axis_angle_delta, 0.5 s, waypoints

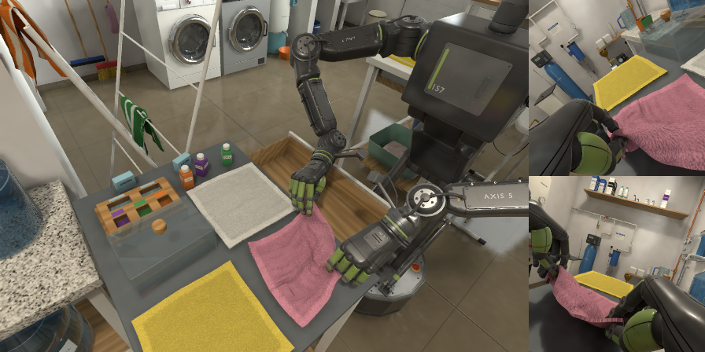R 564 -54 906, 51 45 -74, 82 1 57, 0, tips 15 39 124, 22 50 126, 5 48 126, -12 46 122, -28 49 109. L 628 105 918, 20 -13 -97, -98 7 -21, 0, tips 24 -54 117, 20 -68 125, 5 -38 120, -13 -50 121, -28 -51 109. Base. Camera 982 231 1495, -48 -53 -70, -78 62 6

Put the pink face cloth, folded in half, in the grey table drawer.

right position: 0.1 0.0 0.2; thumb: 0.5 3.7 -2.0; index: -0.4 -2.2 -1.1; middle: 0.0 -1.1 -0.7; little: 0.0 0.0 0.0
left position: 0.2 0.0 0.4; rotation: -0.20 -0.98 0.00 0.9; thumb: -0.5 -1.3 -0.8; index: 0.1 1.5 -0.4; middle: 0.0 0.1 0.0; ring: 0.0 0.0 0.0; little: 0.0 -0.1 0.0
base: 0.0 0.0 0.0
